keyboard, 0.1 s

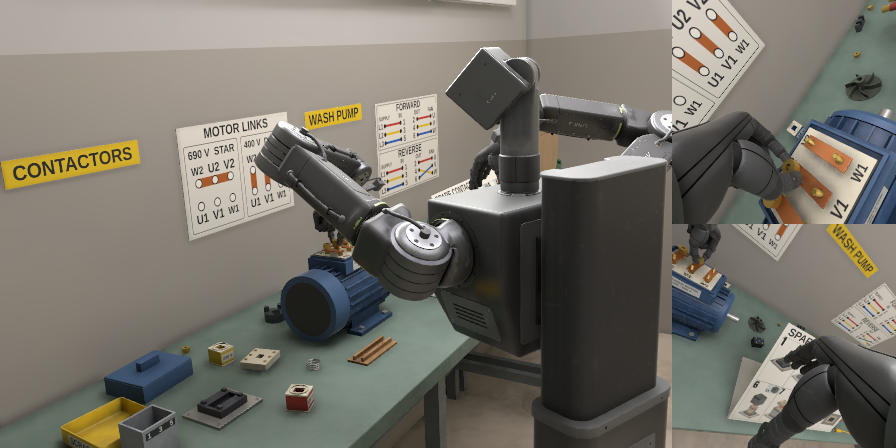R 327 297 1489, 0 100 0, -55 0 84, 81, tips 13 -10 103, 18 89 104, 3 90 105, -11 90 102, -24 88 86. L -27 401 1510, 0 100 0, 57 0 -82, 5, tips 14 -27 104, 13 -52 105, 5 -37 60, -8 -34 53, -18 -33 48. Base. Camera 599, -2 23 97, 100 7 0

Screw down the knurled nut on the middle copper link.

L> w1 e11 x5 ring 0 0 -1
